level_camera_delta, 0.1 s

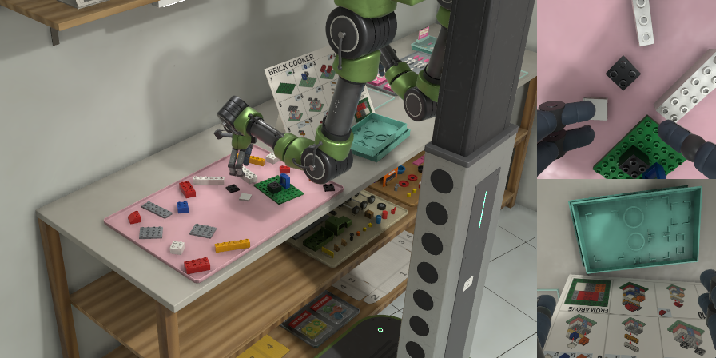R 352 1037 2296, 0 100 0, -61 0 -79, 126, tips 0 -75 146, 12 74 147, -12 74 147. L -64 1180 1941, -1 100 -2, 30 3 95, 51, tips 0 34 132, 12 -33 133, -12 -34 133. Base. Camera 2034, 1 53 85, 100 -1 0

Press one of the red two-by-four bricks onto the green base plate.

R500500500500500500500i500500500m500500500 L430503493502462501501t500500500i500500500m500500500 B500500500
